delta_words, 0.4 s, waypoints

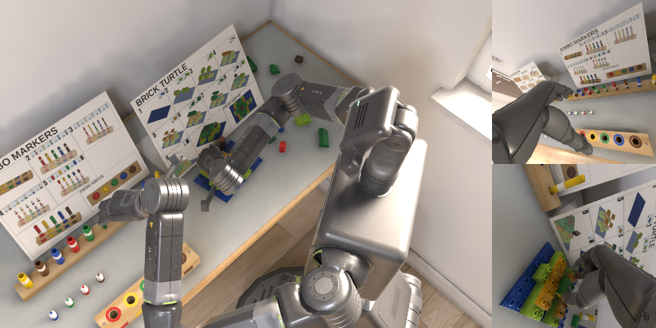R -32 1395 869, 34 82 46, -80 0 59, 29, tips 13 16 124, 15 77 126, 6 43 74, -10 40 66, -21 39 60. L -213 1120 554, 0 100 0, 95 0 -32, 96, tips 15 12 123, 21 -106 124, 4 -106 125, -13 -107 122, -28 -104 102. Base. Camera 1455, 3 85 53, 100 -4 0

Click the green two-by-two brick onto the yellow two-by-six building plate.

R right 2 up 29 away 5 tipnear 9 ccw 22 tipleft 4 close 1t504502501m500500500r500500499l500500499 L up 1 away 1 tipaway 0 B500500500
